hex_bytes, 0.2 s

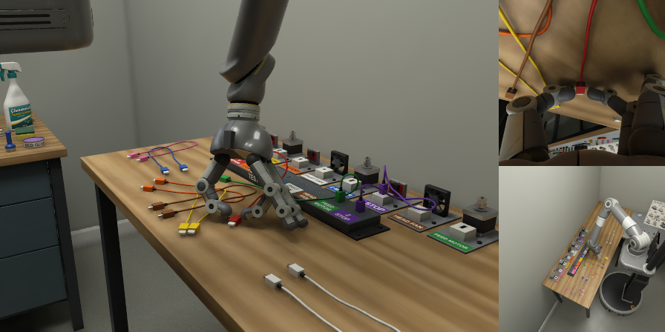R -27 364 805, -8 94 -33, 93 -5 -37, 18, tips 0 -23 157, 30 113 167, 0 19 159, -30 111 168. Base. Camera 378, 0 31 95, 100 1 0

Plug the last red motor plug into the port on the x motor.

7B080273E8027EF7FDE058008008008007DD813800800800800800800800800800
